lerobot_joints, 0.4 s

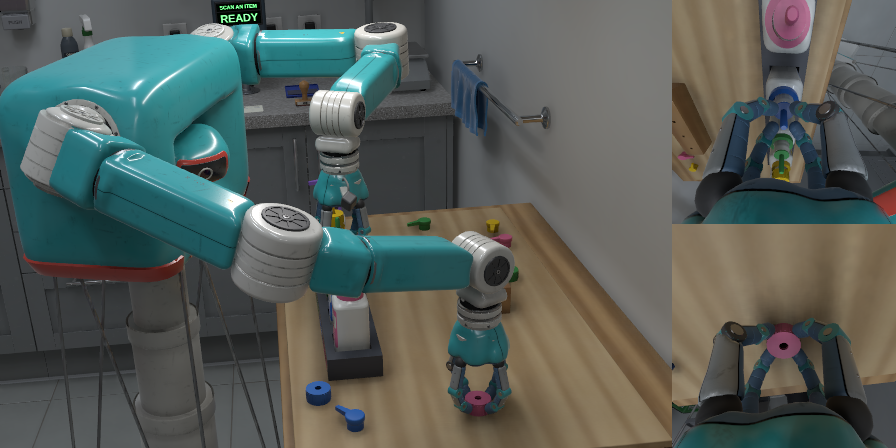R joints 68 30 -74 59 -101 75 -99, 559 -190 30, 1 0 -100, 77 -63 1, 30, tips 0 -22 122, 21 0 122, 0 21 122, -22 0 122. L joints 90 23 -79 105 -90 84 -15, 333 -10 180, -1 1 -100, -42 -91 0, 22, tips 0 18 123, 17 0 123, 0 -18 123, -18 0 123. Torso joints 533. Base. Camera 609 -1228 730, -21 90 -38, 98 21 -5
{"right_j1.pos": 68.1, "right_j2.pos": 30.4, "right_j3.pos": -74.4, "right_j4.pos": 59.2, "right_j5.pos": -101.3, "right_j6.pos": 75.4, "right_j7.pos": -98.9, "right_grip.pos": 24, "right_thumb_x.pos": 0.0, "right_thumb_y.pos": -21.9, "right_thumb_z.pos": 122.1, "right_index_x.pos": 21.5, "right_index_y.pos": 0.0, "right_index_z.pos": 122.4, "right_middle_x.pos": 0.0, "right_middle_y.pos": 21.2, "right_middle_z.pos": 122.2, "right_ring_x.pos": -21.5, "right_ring_y.pos": 0.0, "right_ring_z.pos": 122.3, "left_j1.pos": 90.4, "left_j2.pos": 22.6, "left_j3.pos": -79.2, "left_j4.pos": 105.2, "left_j5.pos": -89.5, "left_j6.pos": 83.8, "left_j7.pos": -15.0, "left_grip.pos": 17, "left_thumb_x.pos": 0.0, "left_thumb_y.pos": 17.6, "left_thumb_z.pos": 123.1, "left_index_x.pos": 17.4, "left_index_y.pos": 0.0, "left_index_z.pos": 122.7, "left_middle_x.pos": 0.0, "left_middle_y.pos": -17.8, "left_middle_z.pos": 122.9, "left_ring_x.pos": -17.8, "left_ring_y.pos": 0.0, "left_ring_z.pos": 123.0, "t1.pos": 533.4, "forward.pos": 0.0, "left.pos": 0.0, "turn_left.pos": 0.0}

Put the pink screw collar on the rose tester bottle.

{"right_j1.pos": 69.8, "right_j2.pos": 32.7, "right_j3.pos": -73.8, "right_j4.pos": 63.9, "right_j5.pos": -100.5, "right_j6.pos": 77.8, "right_j7.pos": -96.7, "right_grip.pos": 12, "right_thumb_x.pos": 0.0, "right_thumb_y.pos": -7.2, "right_thumb_z.pos": 114.8, "right_index_x.pos": -1.4, "right_index_y.pos": 0.0, "right_index_z.pos": 110.6, "right_middle_x.pos": 0.0, "right_middle_y.pos": -0.7, "right_middle_z.pos": 110.5, "right_ring_x.pos": 1.3, "right_ring_y.pos": 0.0, "right_ring_z.pos": 110.6, "left_j1.pos": 92.9, "left_j2.pos": 27.9, "left_j3.pos": -75.3, "left_j4.pos": 105.0, "left_j5.pos": -84.6, "left_j6.pos": 87.1, "left_j7.pos": -19.6, "left_grip.pos": 47, "left_thumb_x.pos": 0.0, "left_thumb_y.pos": 37.0, "left_thumb_z.pos": 123.2, "left_index_x.pos": 37.0, "left_index_y.pos": 0.0, "left_index_z.pos": 122.6, "left_middle_x.pos": 0.0, "left_middle_y.pos": -36.2, "left_middle_z.pos": 122.9, "left_ring_x.pos": -37.2, "left_ring_y.pos": 0.0, "left_ring_z.pos": 123.0, "t1.pos": 533.4, "forward.pos": 0.0, "left.pos": 0.0, "turn_left.pos": 0.0}
